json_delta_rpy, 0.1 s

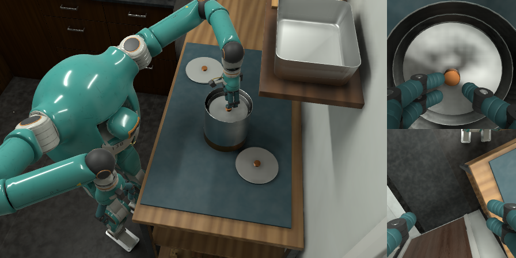R 353 -259 1111, 0 0 -100, 0 100 0, 82, tips 0 -50 146, 12 49 147, -12 49 147. L 404 320 1063, 3 0 -100, -75 66 -2, 20, tips 0 21 145, 12 -16 146, -12 -17 146. Base. Camera 779 -506 2051, -33 51 -79, 84 55 0

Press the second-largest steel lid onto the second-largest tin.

{"right": {"grip": 0.66}, "left": {"position": {"x": -0.1, "y": 0.0, "z": 6.4}, "grip": 0.19, "thumb": {"thumb_x": 0.0, "thumb_y": 0.7, "thumb_z": 1.2}}}
